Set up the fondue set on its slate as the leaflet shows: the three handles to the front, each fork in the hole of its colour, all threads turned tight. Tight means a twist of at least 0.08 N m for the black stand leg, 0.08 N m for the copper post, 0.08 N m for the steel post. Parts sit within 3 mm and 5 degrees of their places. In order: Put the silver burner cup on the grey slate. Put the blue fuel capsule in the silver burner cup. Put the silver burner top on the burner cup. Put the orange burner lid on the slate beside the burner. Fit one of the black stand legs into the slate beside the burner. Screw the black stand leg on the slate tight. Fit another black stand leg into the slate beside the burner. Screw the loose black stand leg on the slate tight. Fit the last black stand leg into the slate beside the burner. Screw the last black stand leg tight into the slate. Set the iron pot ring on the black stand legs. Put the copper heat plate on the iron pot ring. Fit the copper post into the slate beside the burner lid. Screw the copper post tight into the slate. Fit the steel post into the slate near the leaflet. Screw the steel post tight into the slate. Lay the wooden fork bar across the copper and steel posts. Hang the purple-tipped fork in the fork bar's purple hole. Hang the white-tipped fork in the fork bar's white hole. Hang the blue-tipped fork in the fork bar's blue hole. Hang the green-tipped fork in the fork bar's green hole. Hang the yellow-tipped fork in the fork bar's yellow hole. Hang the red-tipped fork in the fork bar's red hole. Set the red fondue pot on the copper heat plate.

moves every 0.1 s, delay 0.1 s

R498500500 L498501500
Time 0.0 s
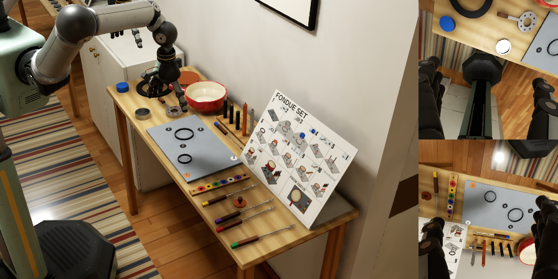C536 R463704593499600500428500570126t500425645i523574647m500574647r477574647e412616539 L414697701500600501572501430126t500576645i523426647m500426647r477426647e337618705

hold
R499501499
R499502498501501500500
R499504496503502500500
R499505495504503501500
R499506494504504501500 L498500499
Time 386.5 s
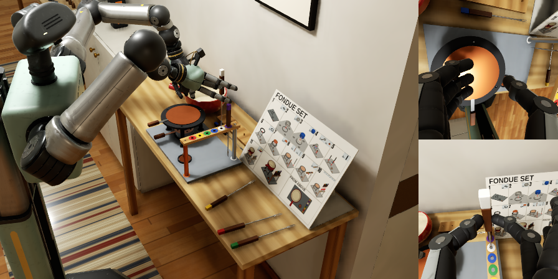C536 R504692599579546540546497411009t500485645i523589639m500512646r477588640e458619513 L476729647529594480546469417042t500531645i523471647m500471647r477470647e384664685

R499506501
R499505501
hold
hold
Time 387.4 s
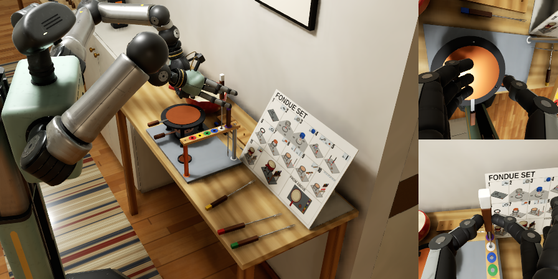C536 R505698598580545540546498411009t500485645i523589639m500512646r477588640e460622515 L476729647529594480546469417042t500531645i523471647m500471647r477470647e384664685

R499528501
R499535501
R498539501
R498539501e515524502
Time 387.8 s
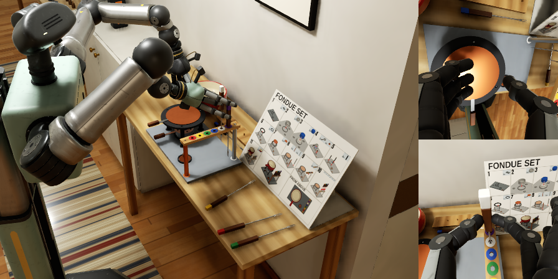C536 R504710598580545540546498411009t500485645i523589639m500512646r477588640e462628520 L476729647529594480546469417042t500531645i523471647m500471647r477470647e384664685

R499536501e519529498
R499530501500500499500e516523496
R498518501
R498506501 L498501501
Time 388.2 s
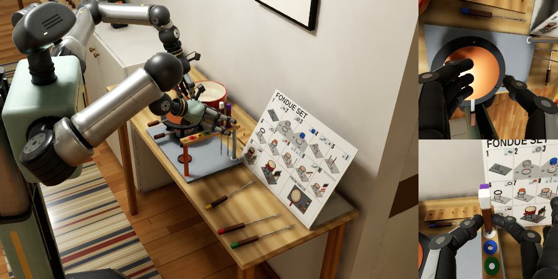C536 R504725598580545541546498411009t500485645i523589639m500512646r477588640e467640524 L477729647529594480546469417042t500531645i523471647m500471647r477470647e384664685

R499501501500500500500
hold
hold
R499501501
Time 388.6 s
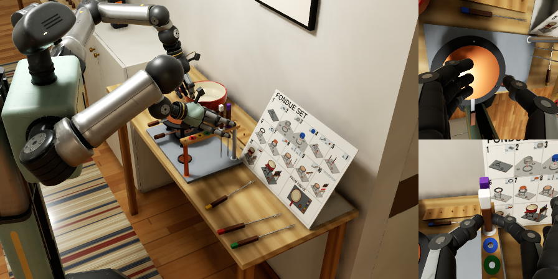C536 R504726598580544541547498412009t500485645i523589639m500512646r477588640e468641525 L476729647529594480546469417042t500531645i523471647m500471647r477470647e384664685

hold
R498502501
R499505501e509504488
R499506501500500501500e510506487
Re507502488
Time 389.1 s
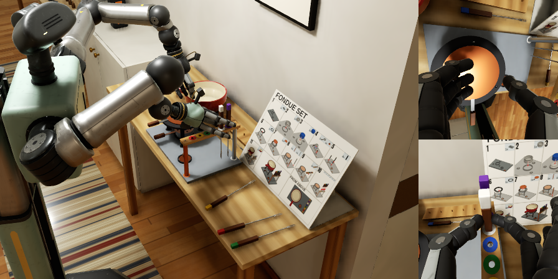C536 R504727598580545541547498412009t500485645i523589639m500512646r477588640e468643525 L476729647529594480546469417042t500531645i523471647m500471647r477470647e384664685

Rt500504498i500499500
Rt500505498i500498501m500493498r500498501
Rt500506498i500496502m500492497r500496502
Rt500503499i500499501m500496499r500498501 L504504503498493502500t500495500i500504500m500504500r500505500
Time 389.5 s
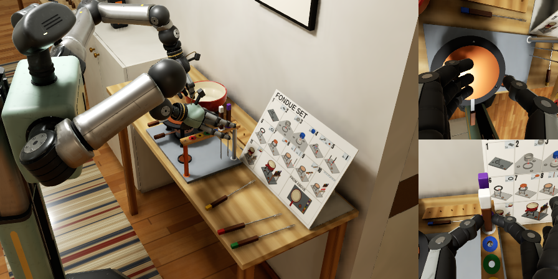C536 R504727598579545541547498411009t500485644i523587640m500512646r477587640e469644524 L476729647529594480546469417042t500531645i523471647m500471647r477470647e384664685

R499503501t500499500i500501499m500500499r500501499 L513510504495482505500t500494500i500508500m500507500r500508500
Rm500501500 L518513505493469508500t500494500i500511500m500510500r500506500
Rt500499500i500502499r500502499 L518513505491458510500t500494500i500506500m500505500r500506500
Rt500499500m500501500 L515511505489452511500t500494500i500505500m500505500r500506500e527487493
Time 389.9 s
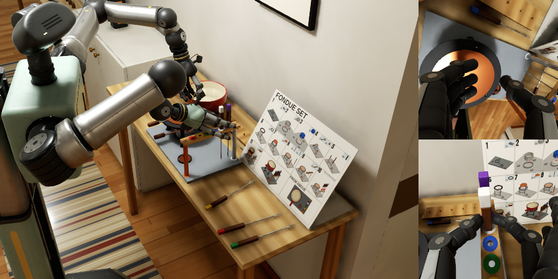C536 R504728598579545541547498412011t500484644i523587640m500513646r477587640e469644524 L481733649527595482568468434032t500526645i523477647m500477647r477476647e390662684

Rt500498500m500501500 L513509504489449511500t500496499i500501499m500501500r500503499
Rt500496500m500504500 L512509504490447511500t500493498i500504499m500504499r500504499
Rm500503500 L512510504490447511500t500498500i500501500m500501500r500502500
R496498500t500498500i500506496m500504500r500507495 L513510504491447510500t500496499i500502500m500502500r500503500
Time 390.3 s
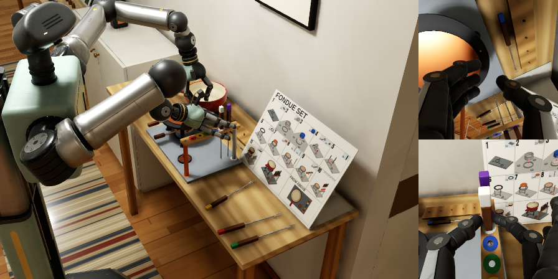C536 R504728598579545541547498412016t500482645i523589639m500515646r477588640e469644524 L488737650522596485597480514021t500520644i523482646m500482646r477481646e399660682

R489494496i500510493r500510493 L513510504492447510500t500501500i500500501m500500501r500501500e529493489
R485492491i500511492r500511493 L512509503492448509500t500501500r500499500e527494489
R485492485i500508493r500508494 L512509503492447509500i500499500r500499500e528497488
R491496473500500501500i500505496r500505496 L512510504493447509500e528500488
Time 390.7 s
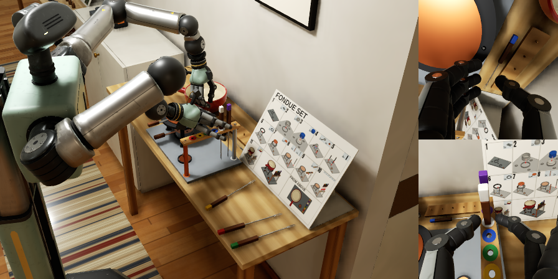C536 R500725595579545541547498412020t500480645i523598633m500518646r477598633e469642524 L494741652518598489558498581020t500519644i523482647m500482647r477482647e408659679

R498500459500501503500i500503497r500503497e510483460 L512511504494446508500e528501489
R503502448501501506500e513481443 L512511503495447507500m500500499e526502488
R504503442501502510500r500502499e517484422 L511511503495446507500e526503487
R504502440502502512500i500502498e516492404 L511510503496446506500
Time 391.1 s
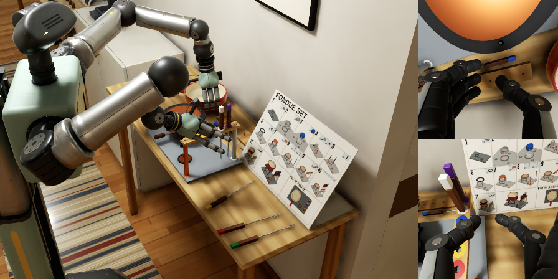C536 R500725576576550541546503411020t500480645i523600632m500518646r477601630e471636511 L500746653513599492483510598020t500520644i523482647m500482647r477482647e418661676

R504502438502503514500i500502498e509499389 L511512503496445506500e526500484
R503502441502503515500e497507384 L511512503497447505500e526499483
R503502440501503515500e485515381 L510512504498446505500e525503483
R503502441501503515500i500502498e472522387 L509513504498447505500e524503483
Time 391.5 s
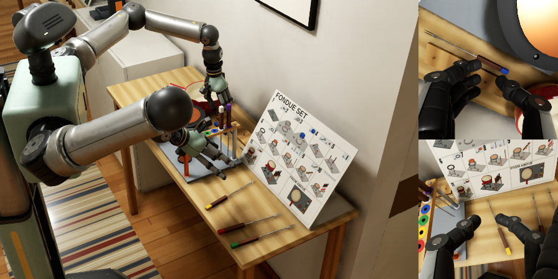C536 R502726548566564539540515409020t500480645i523598634m500518646r477603629e475633473 L505750654509600496416509554020t500520644i523482647m500482646r477482647e426662671

R503502441501504515500i500505495e461527393 L508515504499446504500e524503482
R503502441501505515500e454534404 L506518503500447503500e521507484
R504502441501505515500 L503522502500450502500e519507485
R504502440500505515500e449543429 L501526501500461502500e516508487
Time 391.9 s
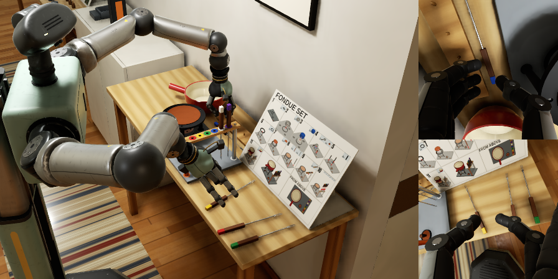C536 R504727525555575537531523408020t500480645i523597634m500518646r477603629e463641434 L508756655505600500401504487020t500520644i523482647m500482646r477482647e434666666

R504502441500505514500e452543444 L500527501500479501500e513510490
R505503439499506515500 L499523501500491500500
R505502440499506515500
R504502441498506514500
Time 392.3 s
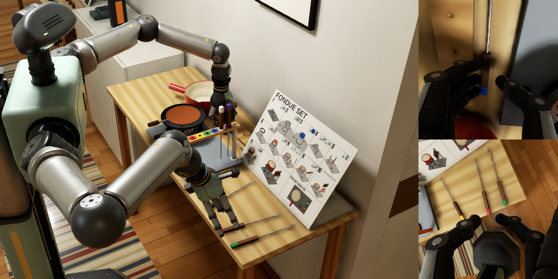C536 R506728495537587534517529406020t500480645i523598633m500518646r477603629e445655412 L509767655502600501414502450020t500520644i523482647m500482646r477482647e437670664

R504502440498506513500
R504503441498506512500
R504503444498505509500
R503502451498503506500
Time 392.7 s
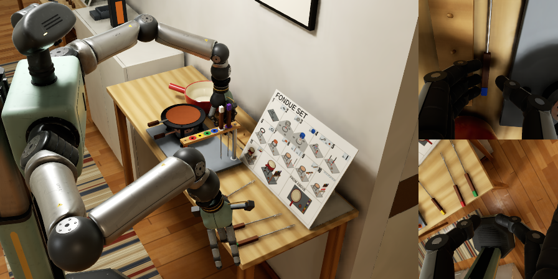C536 R508730469523593530504530405020t500480645i523598633m500518646r477603629e435662405 L509766655503600501414503450020t500520644i523482647m500482646r477482647e437671664

R502501462498502503500
R501501477
R500500492
R499500500 L499502502
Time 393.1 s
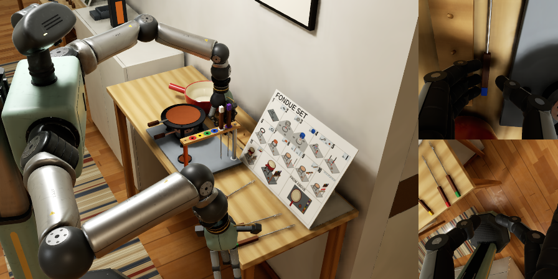C536 R509730454520594529500529404020t500480645i523598633m500518646r477603629e431666402 L509766655503600501413503450020t500520644i523482647m500482646r477482647e437671664

hold
hold
L500509501
L500516501
